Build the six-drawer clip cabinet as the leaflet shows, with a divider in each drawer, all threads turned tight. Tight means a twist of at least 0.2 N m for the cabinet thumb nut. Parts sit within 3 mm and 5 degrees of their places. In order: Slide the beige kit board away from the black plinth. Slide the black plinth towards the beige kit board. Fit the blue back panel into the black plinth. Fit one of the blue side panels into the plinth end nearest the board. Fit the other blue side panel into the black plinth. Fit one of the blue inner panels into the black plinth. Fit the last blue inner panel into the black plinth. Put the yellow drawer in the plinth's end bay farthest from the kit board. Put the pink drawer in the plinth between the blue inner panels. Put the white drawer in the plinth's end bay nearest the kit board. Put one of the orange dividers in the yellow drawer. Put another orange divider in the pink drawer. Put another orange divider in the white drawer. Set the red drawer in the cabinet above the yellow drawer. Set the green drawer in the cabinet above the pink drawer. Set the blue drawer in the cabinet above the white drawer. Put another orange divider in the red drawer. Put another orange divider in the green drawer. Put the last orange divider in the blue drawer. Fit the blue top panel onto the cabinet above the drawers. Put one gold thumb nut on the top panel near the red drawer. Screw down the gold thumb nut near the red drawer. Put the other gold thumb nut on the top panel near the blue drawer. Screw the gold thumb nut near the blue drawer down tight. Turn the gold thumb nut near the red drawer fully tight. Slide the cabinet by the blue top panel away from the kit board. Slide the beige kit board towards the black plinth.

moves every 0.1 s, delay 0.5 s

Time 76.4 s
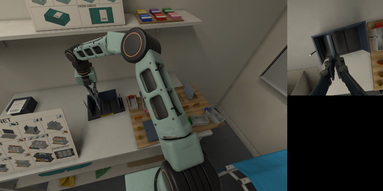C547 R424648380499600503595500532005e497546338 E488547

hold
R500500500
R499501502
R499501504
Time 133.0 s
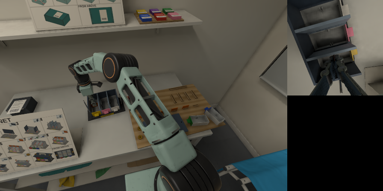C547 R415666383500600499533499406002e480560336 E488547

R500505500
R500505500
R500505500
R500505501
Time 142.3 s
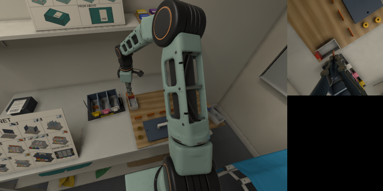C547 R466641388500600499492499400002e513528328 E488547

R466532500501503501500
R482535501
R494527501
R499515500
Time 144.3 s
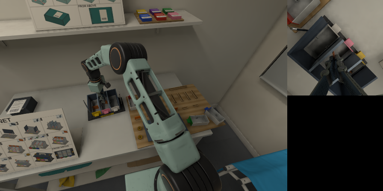C547 R430663389500600500492500400002e489552337 E488547

hold
hold
R500500500500500500500
R500502500
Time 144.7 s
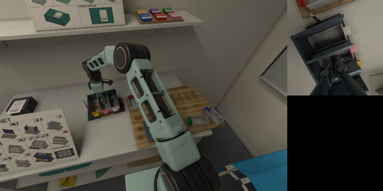C547 R430664389499600500530500405002e490553339 E488547

R500504500
R500506500
R500506500
R500505500
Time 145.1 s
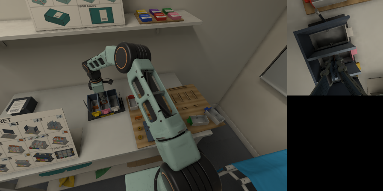C547 R430664389499600500532500405002e490553339 E488547

R500505500
R500505500
R500505500
R500505500
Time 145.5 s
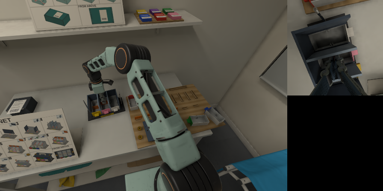C547 R430666389499600500532500405002e490554339 E488547

R500505500
R500505500
R500505500
R500506500
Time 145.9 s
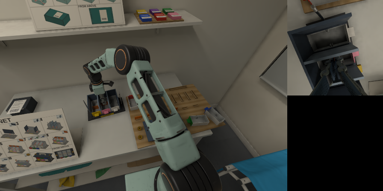C547 R430668389499600500532500405002e490555340 E488547

R500506500
R500504500
hold
hold
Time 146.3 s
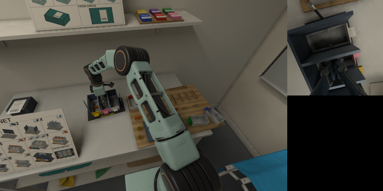C547 R430670389499600500532500405002e489557340 E488547

R500502500500500500510
hold
hold
hold
hold
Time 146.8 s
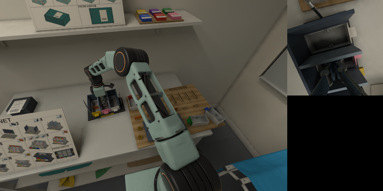C547 R430672389500600500532500405002e489557340 E488547

hold
R500498500
R500488500
R501477500e507489498
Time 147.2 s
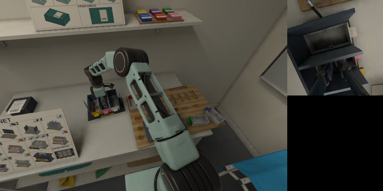C547 R430672389500600500532500405016e489558340 E488547

R505463500
R512454500500500500504
R530457498
R548470497499501500500
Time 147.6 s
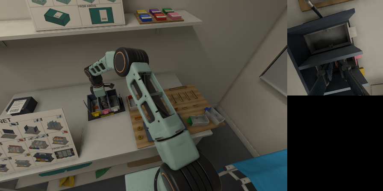C547 R430671389500600500532500405016e489556340 E488547

R561486497
R568497497e541476493
R565504496499501499500e539481494
R564505497499502499500e536484492
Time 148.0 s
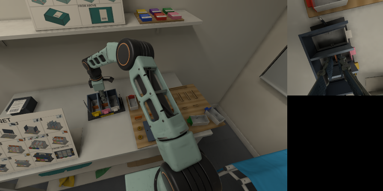C547 R436653389499600500532501405016e497544336 E488547

R565504496e534485491
R564504496e533487490
R564504497500501499500e532490490
R564505496
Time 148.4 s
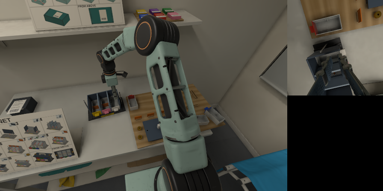C547 R463650387499600500531500405020e514532332 E488547

R565504496
R566504496499501500500
R564505497499502500500
R564505497e530500491
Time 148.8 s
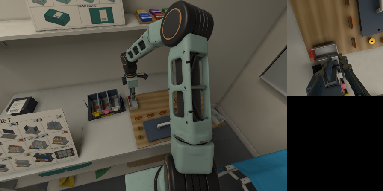C547 R487651386499600500530500405020e529526328 E488547

R564505496500501499500e531501491
R563507496e529503492
R557517497500501499500e526509499
R544527498e522516507
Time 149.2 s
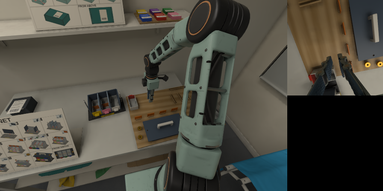C547 R519653384499600499528500404020e542524323 E488547

R527530499e515517511
R512527499
R502515500
hold
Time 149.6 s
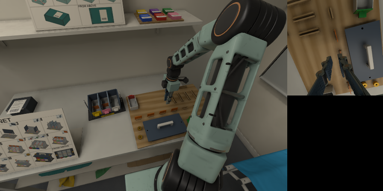C547 R546657382499600500527500404020e555526320 E488547

hold
R499500500
hold
hold
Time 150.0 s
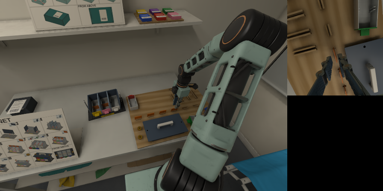C547 R553668382499600499526500404020e560532324 E488547

R499500500
hold
hold
hold
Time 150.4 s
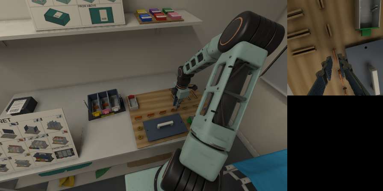C547 R553668382500600500526500403020e559532324 E488547

R500507500500501500500
R501513500
R501516500
R500514500
R500508500
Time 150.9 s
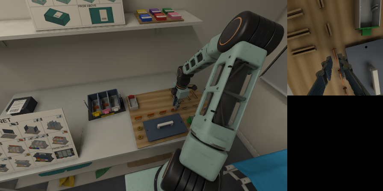C547 R553668382500600500526500403020e559532324 E488547

R500503500
hold
R500500500500500500480
hold
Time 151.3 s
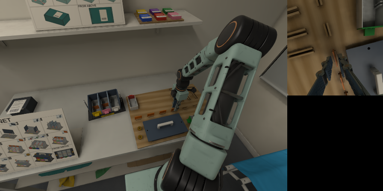C547 R553674382500600499525500403020e559535327 E488547

hold
hold
hold
hold
hold
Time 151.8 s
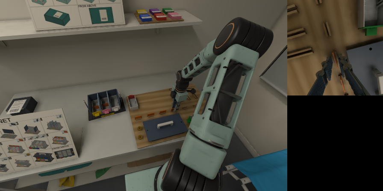C547 R553675382500600499525500403018e559536328 E488547

hold
hold
hold
R501499500
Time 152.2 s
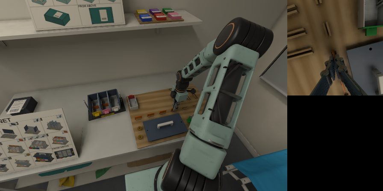C547 R553675382500600499525500403002e559536328 E488547

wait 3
R500492500
R498485500
R488482501500502500500
R475484503500503500500
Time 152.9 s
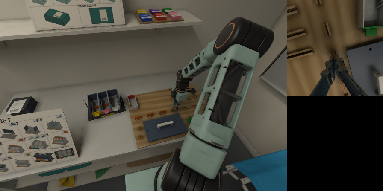C547 R553675382500600500525500403002e559536328 E488547

R457482505500505500500e477489500
R444480506500506500500e471489501
R438479507500507500500e467490502
R437479507500508500500
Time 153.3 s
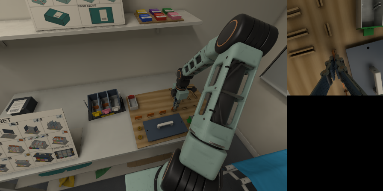C547 R550669382500600500523500403002e558532325 E488547

R438480507500508500500
R437480507500507501500
R436480507500507501500
R439480507500507501500e472502503
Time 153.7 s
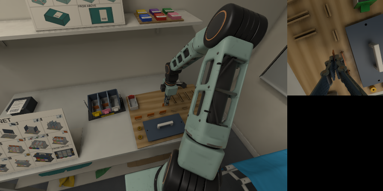C547 R529661385500600500516500401002e545527326 E488547

R439479508500507500500e473504504
R438479508500508500500e471506505
R436480507500508500500
R437481507500507501500
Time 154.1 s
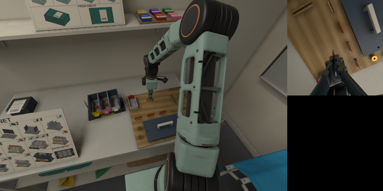C547 R502652387500600500504500400002e530525326 E488547

R437483507500507501500
R440491507500507501500
R450510506501506500500
R464528504501505500500
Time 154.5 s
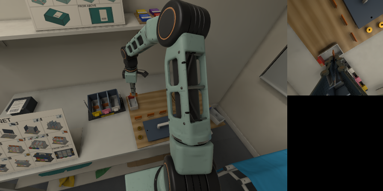C547 R472642391501600499492499400002e517528328 E488547

R479534502e486522512
R492528502
R500515501
hold
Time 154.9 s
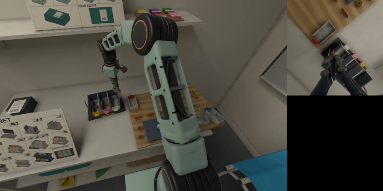C547 R448642394501600499482499402002e502536332 E488547

R501500500
hold
R501502500
R501509500
